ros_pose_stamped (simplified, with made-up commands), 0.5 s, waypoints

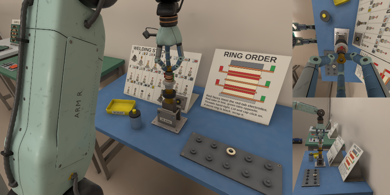R 482 51 292, 0 0 -100, 90 -43 0, 19, tips 0 -17 146, 15 10 146, -16 8 146. Base. Camera -42 -220 559, 66 50 -57, 55 -83 -8
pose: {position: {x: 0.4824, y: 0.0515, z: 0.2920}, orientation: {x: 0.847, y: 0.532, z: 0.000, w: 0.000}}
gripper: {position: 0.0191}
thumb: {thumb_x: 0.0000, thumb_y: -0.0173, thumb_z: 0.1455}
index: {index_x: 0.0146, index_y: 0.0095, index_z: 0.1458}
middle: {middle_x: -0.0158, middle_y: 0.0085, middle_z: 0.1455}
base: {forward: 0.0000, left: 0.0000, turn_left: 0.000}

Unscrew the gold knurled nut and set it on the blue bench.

pose: {position: {x: 0.4824, y: 0.0514, z: 0.2932}, orientation: {x: 0.456, y: 0.890, z: -0.001, w: -0.002}}
gripper: {position: 0.0041}
thumb: {thumb_x: 0.0000, thumb_y: 0.0016, thumb_z: 0.1357}
index: {index_x: -0.0079, index_y: -0.0069, index_z: 0.1297}
middle: {middle_x: 0.0090, middle_y: -0.0046, middle_z: 0.1292}
base: {forward: -0.0001, left: -0.0002, turn_left: 0.000}
